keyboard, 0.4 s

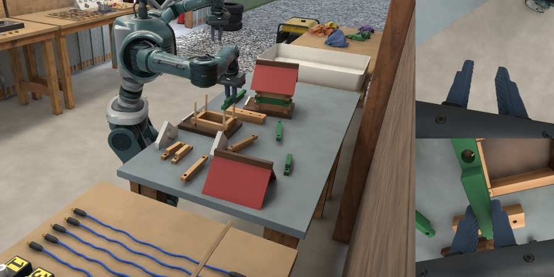R 119 586 1477, 10 98 18, -89 1 45, 17. L 60 454 1986, 0 100 2, -94 0 -35, 28. Base. Camera 736, 2 47 89, 100 -4 0

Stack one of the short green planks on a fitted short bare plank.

R> f5 x17
